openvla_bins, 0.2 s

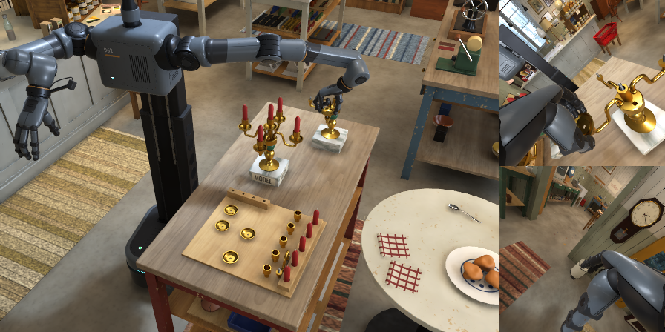R -602 -66 1315, 0 77 63, -27 61 -75, 96, tips 17 -13 122, 29 106 123, 6 107 125, -18 107 121. L 318 -230 1818, 0 80 60, 86 30 -40, 43, tips 17 -14 124, 26 -72 124, 6 -75 125, -14 -43 56. Base. Camera 1205, 0 -78 -63

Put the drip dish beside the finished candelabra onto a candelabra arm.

128 128 128 128 128 128 255 128 128 128 128 128 128 128 128 128 128 128 128 128 132 132 128 128 128 75 128 128 128 128 128 128 128 128 128 128 128 128 128 128 128
